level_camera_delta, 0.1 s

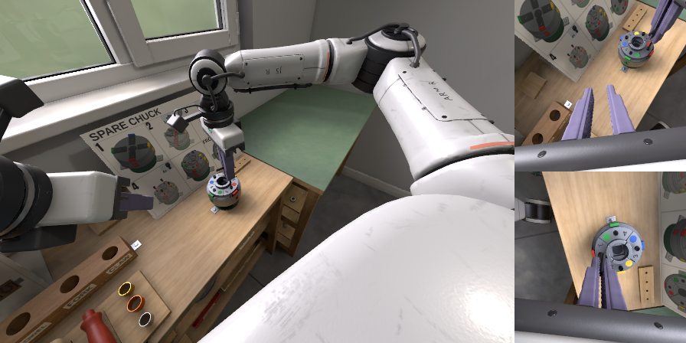R -79 351 337, 2 100 1, -56 0 83, 5. L -218 263 178, -4 84 55, 100 0 7, 23. Base. Camera 505, 0 71 70, 100 0 0

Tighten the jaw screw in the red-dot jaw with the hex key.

R500502500500557500495 L500500500 B500500500
